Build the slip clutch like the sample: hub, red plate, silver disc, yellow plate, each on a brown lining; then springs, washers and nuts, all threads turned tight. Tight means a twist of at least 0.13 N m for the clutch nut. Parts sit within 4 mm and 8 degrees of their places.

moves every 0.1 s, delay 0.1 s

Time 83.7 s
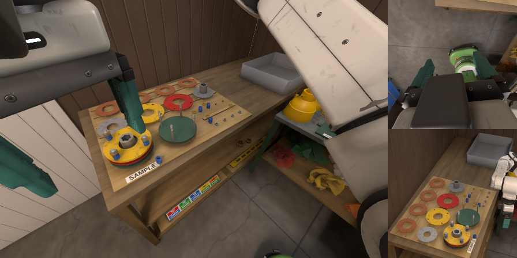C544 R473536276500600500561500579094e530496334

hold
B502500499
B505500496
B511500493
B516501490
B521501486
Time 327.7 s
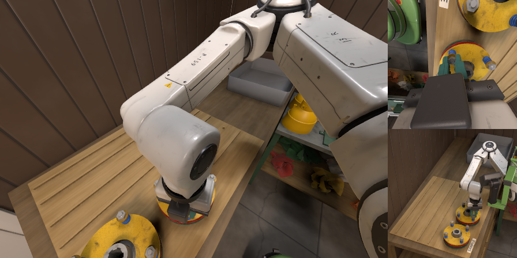C544 R497592277500600500411500545016e544510341

hold
hold
hold
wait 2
R500500500500476500500
R500500500500452500500
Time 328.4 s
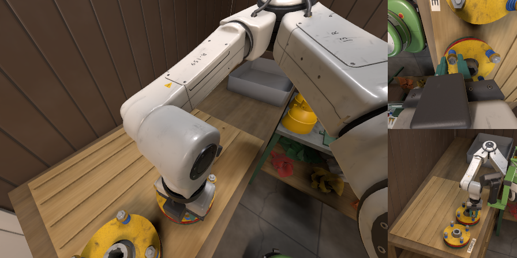C544 R497592277500600500410500544025e544511341

R500499500500441500500
R500499500500440500500
R500500500500440500500
R500500500500440501500
R500500499500440501500
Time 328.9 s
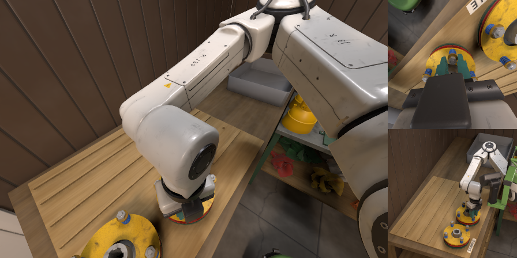C544 R497592277500600500425500434025e544512341

R500499500500440500500
R500499500500440500500
R500500500500440500500
R500500500500440500500
R500500500500440500500
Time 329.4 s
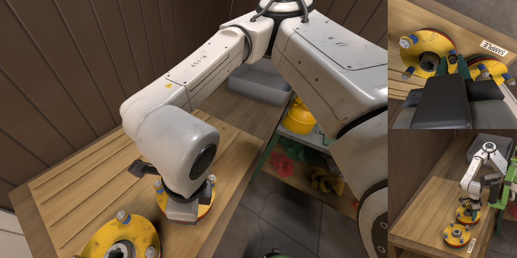C544 R497592277500600500523500403025e544513342

R500500500500440500500
R500500500500440500500
R500499500500440500500
R501499500500440500500
R501500499499440500500
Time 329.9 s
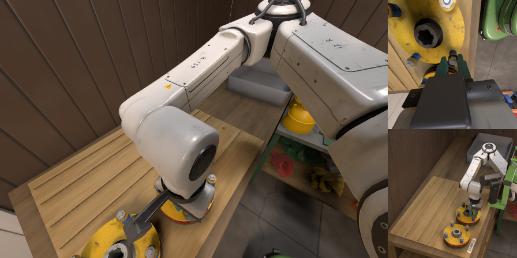C544 R497592277500600500594500465025e545514342

R500500500499440500500
R500500500500440500500
R500500500500440500500
R500500500500440500500
R500499500500440500500
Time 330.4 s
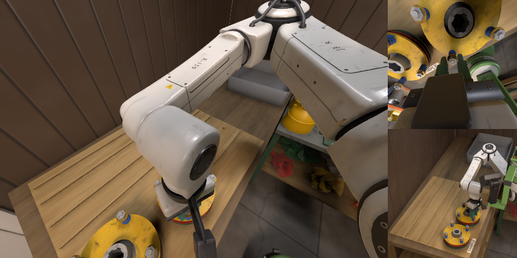C544 R497592277500600500566500575025e545516342

R500499500500440500500
R500500500500444500475
R500500500500464500500
R500500500500486500500
hold
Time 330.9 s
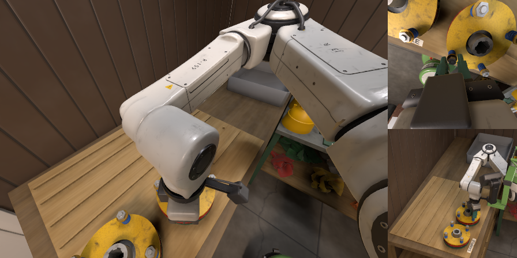C544 R497592277500600500497500600025e545516342

hold
hold
hold
hold
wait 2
R500499500500524500500
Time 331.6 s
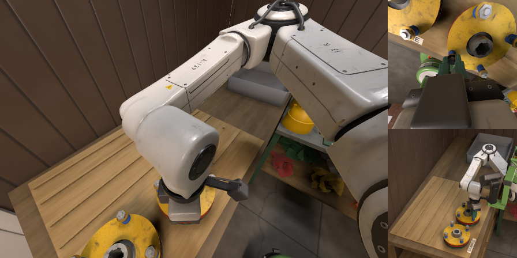C544 R497592277500600500500500600016e545516342

R500499500500548500500
R500500500500559500500
R500499500500560500500
R500499500500560500500
R500499500501560500500
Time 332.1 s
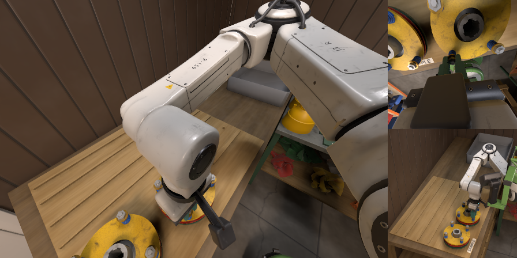C544 R497592277500600499582500558016e545515342

R500499500501560500500e498501500
R500499500500560500500
R500500500500560500500
R500500500500560500500
R500499500500560500500
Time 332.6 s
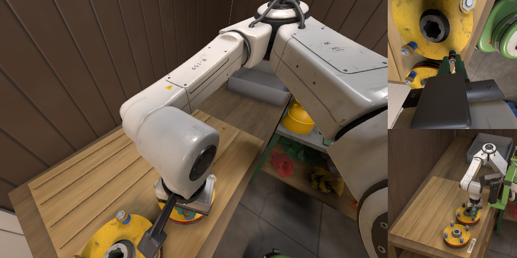C544 R497591276500600500589500455016e544515341

R500499500500560500500
R500500500500560500500
R499499500500560500500
R499499500500560500500
R499499500500561500500
